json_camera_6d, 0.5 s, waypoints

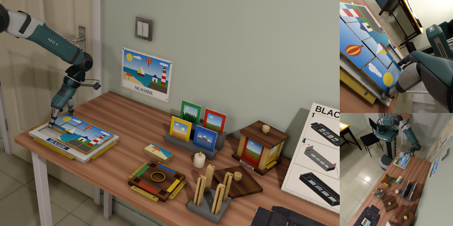R -420 23 1195, -24 79 56, -47 41 -78, 64, tips 15 -6 124, 15 100 126, 6 45 63. Base. Camera 664, 11 -87 -48
{"arm": {"position": [-0.420, 0.023, 1.195], "rotation": [0.846, 0.456, -0.276, -0.475, 0.410, -0.779], "gripper": 0.064, "thumb": [0.015, -0.006, 0.124], "index": [0.015, 0.100, 0.126], "middle": [0.006, 0.045, 0.063]}, "base": [0.000, 0.000, 0.000]}

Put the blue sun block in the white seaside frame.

{"arm": {"position": [-0.421, 0.023, 1.194], "rotation": [0.842, 0.451, -0.295, -0.489, 0.409, -0.770], "gripper": 0.049, "thumb": [0.014, 0.006, 0.126], "index": [0.016, 0.087, 0.128], "middle": [0.006, 0.045, 0.063]}, "base": [0.000, 0.000, 0.000]}
